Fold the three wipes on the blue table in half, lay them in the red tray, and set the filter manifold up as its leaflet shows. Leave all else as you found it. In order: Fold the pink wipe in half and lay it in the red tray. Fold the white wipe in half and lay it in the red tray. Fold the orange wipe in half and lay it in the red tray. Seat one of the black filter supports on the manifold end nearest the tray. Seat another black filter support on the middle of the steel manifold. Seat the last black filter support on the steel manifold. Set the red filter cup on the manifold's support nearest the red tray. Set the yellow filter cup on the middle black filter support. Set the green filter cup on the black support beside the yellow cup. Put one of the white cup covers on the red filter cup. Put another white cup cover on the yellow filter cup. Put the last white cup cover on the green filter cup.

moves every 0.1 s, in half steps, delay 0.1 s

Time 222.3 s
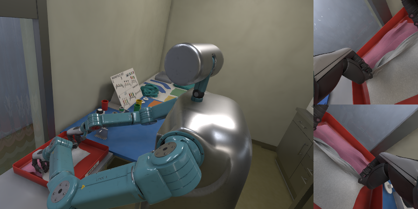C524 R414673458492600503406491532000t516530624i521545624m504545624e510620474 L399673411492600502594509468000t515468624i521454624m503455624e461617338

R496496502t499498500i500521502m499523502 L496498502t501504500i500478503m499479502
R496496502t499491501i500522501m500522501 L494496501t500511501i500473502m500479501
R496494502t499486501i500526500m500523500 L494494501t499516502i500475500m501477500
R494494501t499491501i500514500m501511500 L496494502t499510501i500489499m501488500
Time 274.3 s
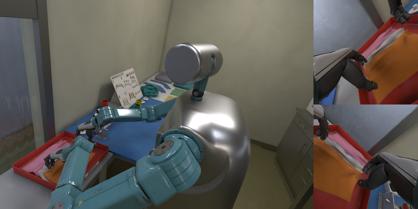C524 R433658450495600501406495532030t515525624i521569625m504569625e518622485 L421666406490599504594511468073t515497624i521409626m504409626e464620324

R511494495 L507522497
R508496496 L506518499
R507498497 L503510502
L502506501
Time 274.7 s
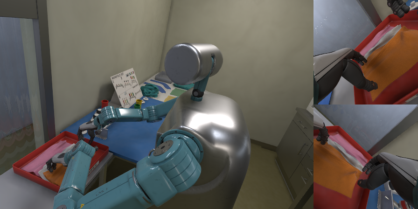C524 R435657450495600501406495532030t515525624i521569625m504569625e518622485 L422670406490599504594511468073t515497624i521409626m504409626e466622324

L500502500
hold
hold
hold
L500504500
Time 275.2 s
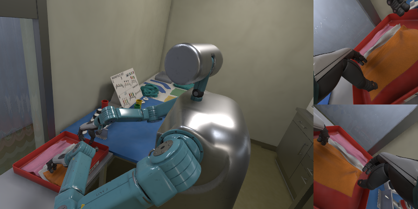C524 R435657450495600501406495532030t515525624i521569625m504569625e518622485 L422670406490599504594511468073t515497624i521409626m504409626e466622324

L500510500
L500514500500500503500
L500516500
L502516501
